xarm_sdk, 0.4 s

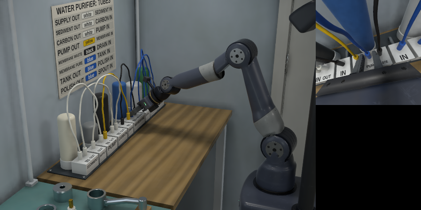R 687 -67 873, 78 -1 -63, -1 -100 0, 26. Base. Camera -53 1498 1526, 35 -87 -34, -93 -37 0
arm.set_servo_cartesian([687.2, -67.4, 873.1, 179.6, -50.8, -0.1])
arm.set_gripper_position(198)
base.move(0.0, 0.0, 0.0)

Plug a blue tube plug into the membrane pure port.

arm.set_servo_cartesian([669.4, -66.8, 882.6, 179.8, -50.8, -0.2])
base.move(-0.1, 0.1, 0.0)
